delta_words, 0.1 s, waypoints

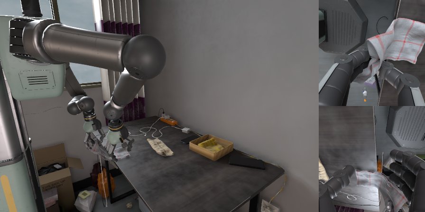R -192 391 737, -1 95 32, -83 17 -53, 59, tips 0 -39 145, 23 37 146, 0 37 147, -23 37 146. L -360 417 890, 10 99 6, 83 -11 55, 0, tips 0 11 146, 23 4 145, 0 -6 149, -23 -39 146. Base. Camera 1255, -1 23 97, 100 4 0

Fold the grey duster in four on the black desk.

R near 1t500500500i500500500m500500500r500500500 L left 1 away 1 tipleft 1t500491496i500500500m500510497r500500500 B501500500
